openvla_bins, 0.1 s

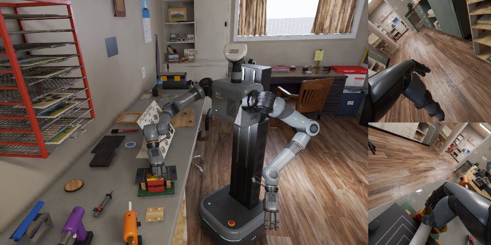R -118 259 1153, 4 91 42, 26 39 -88, 22, tips 16 24 124, 25 62 125, 6 64 125, -13 40 67. L 421 485 1169, 4 91 41, 18 -41 89, 96, tips 17 13 122, 29 -106 123, 6 -107 125, -18 -107 121. Base. Camera 1568, -4 -91 -41

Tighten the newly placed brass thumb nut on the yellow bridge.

128 128 128 129 154 139 38 129 134 127 128 129 127 128 123 127 128 128 128 128 128 128 128 128 128 255 128 128 128 128 128 128 128 128 128 128 128 128 128 128 128
